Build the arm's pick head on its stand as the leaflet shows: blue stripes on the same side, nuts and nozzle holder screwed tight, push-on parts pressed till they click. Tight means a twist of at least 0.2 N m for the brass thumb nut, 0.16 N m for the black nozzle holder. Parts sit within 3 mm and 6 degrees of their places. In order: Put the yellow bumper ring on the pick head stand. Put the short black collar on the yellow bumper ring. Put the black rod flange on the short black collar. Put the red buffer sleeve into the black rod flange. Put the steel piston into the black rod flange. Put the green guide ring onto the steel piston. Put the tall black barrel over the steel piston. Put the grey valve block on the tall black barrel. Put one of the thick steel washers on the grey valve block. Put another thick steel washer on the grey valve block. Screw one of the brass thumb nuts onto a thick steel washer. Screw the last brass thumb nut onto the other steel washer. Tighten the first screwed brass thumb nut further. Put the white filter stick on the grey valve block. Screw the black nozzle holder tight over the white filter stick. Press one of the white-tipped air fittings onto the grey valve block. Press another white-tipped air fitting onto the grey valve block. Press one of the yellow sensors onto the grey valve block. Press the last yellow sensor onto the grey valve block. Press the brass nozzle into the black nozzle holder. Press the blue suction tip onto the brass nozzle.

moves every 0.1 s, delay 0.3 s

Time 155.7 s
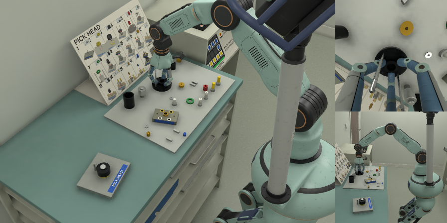C545 R496752550500600501472500404031t500476647i522513646m481511647e552641502

R500496500t500520491m522487486
R500489499
R499478496t500520490i476484485m522486485
R496467490
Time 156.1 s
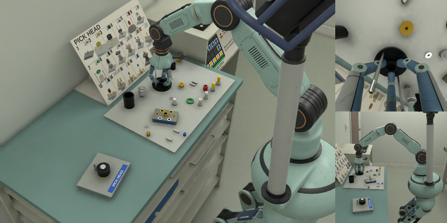C545 R496752549500600500471500404026t500479646i519512646m483511646e552641502

R493466482500504500500t500523488i473483482m525484483
R490475476500512500500t500525487i470482480m527483481
R489485473500519500500t500526485i469481478m528482479
R489493473500524500500
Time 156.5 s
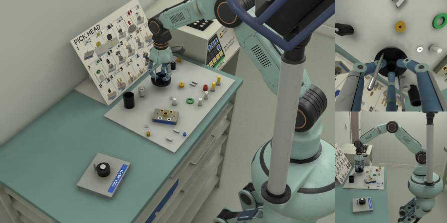C545 R495741547500600501471501404026t500479646i519512646m484511645e554636499

R489497471499526500500
R486499465499526500500
R484498461500526500500
R484499458500527500500
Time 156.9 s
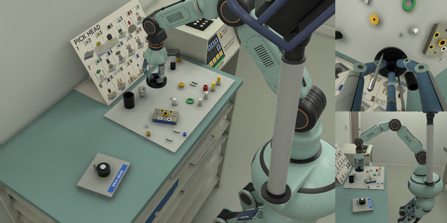C545 R490736533500600501439501420026t500479646i519512646m484511645e554631491

R484499458499527500500
R484499459499526500500
R484499459499527500500
R484499459500527501500t500526486m527481480
